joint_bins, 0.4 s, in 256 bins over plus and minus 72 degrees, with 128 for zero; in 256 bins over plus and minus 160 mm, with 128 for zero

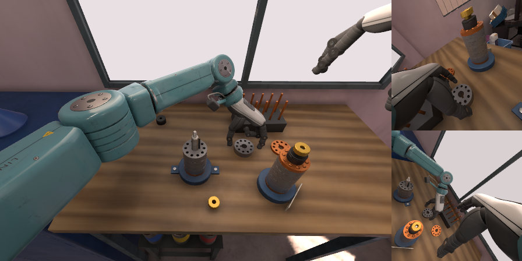R joints 108 63 -50 122 95 -97 35, 437 -245 1124, 0 0 -100, 91 42 0, 96, tips 15 -12 123, 21 106 124, 4 106 125. L joints 95 -11 -84 39 115 -73 -47, 512 -139 879, -24 3 -97, 11 99 0, 48, tips 15 -4 124, 15 -89 125, 7 -44 74. Torso joints 212. Base. Head 1 46. Camera 189 1 1267, 69 1 -72, 2 -100 0

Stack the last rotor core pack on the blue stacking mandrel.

128 128 128 128 128 128 128 255 128 128 128 128 128 128 128 128 128 126 127 128 127 127 129 126 127 128 128 128 128 128 128 128 128 128 128 128 128 128 128 128
